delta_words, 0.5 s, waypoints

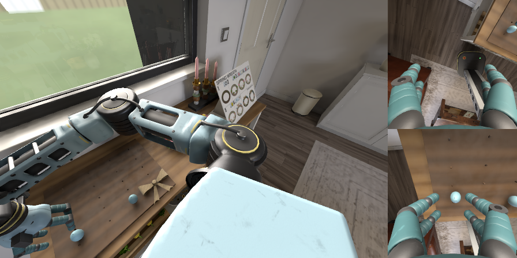R -395 480 63, 0 100 0, 75 0 67, 46, tips 19 -31 131, 19 31 131, -19 31 131, -19 -31 131. L -388 299 -248, 0 100 0, 39 0 92, 112, tips 19 66 131, 19 -66 131, -19 -66 131, -19 66 131. Base. Head -67 45. Camera 581, 0 71 70, 100 0 0

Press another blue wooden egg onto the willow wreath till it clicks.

R right 3 down 12 near 9 cw 36 close 1t500500500i500500500m500501500r500499500 L right 0 B500500500
